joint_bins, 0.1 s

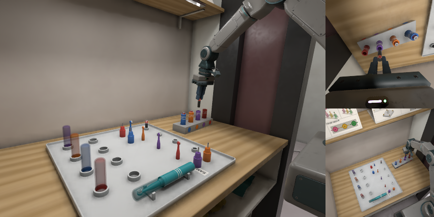R joints 14 37 4 89 -3 42 2, 657 -122 162, 20 -4 -98, 19 98 0, 12. Torso joints 583. Base. Camera 102 627 284, 73 -65 -21, -66 -75 3

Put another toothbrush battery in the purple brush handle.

128 128 128 128 128 128 128 1 128 128 128 128
